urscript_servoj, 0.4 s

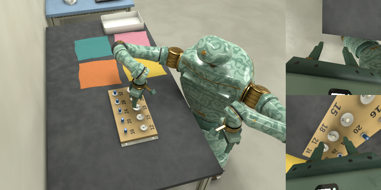R joints 125 57 -85 125 -124 129 -83, 468 -247 89, 3 -8 -100, 97 26 0, 60. L joints 135 56 -86 122 161 -130 75, 452 238 141, -1 1 -100, -66 -76 -1, 60. Torso joints 119. Base. Camera 1147 353 1078, -53 -44 -72, -64 77 0
servoj([2.1838, 0.9883, -1.4842, 2.1771, -2.1595, 2.2559, -1.4405]) # right
rq_move(116) # right
servoj([2.3589, 0.9811, -1.5061, 2.1279, 2.8181, -2.2701, 1.3088]) # left
rq_move(115) # left
set_torso([0.119])
set_base([0.000, 0.000, 0.0000])

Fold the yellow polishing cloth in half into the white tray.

servoj([2.2164, 0.8761, -1.4159, 2.1422, -2.1015, 2.3153, -1.3128]) # right
servoj([2.2765, 0.8574, -1.4310, 2.1437, 2.7754, -2.2233, 1.1552]) # left
set_base([0.000, 0.000, 0.0003])
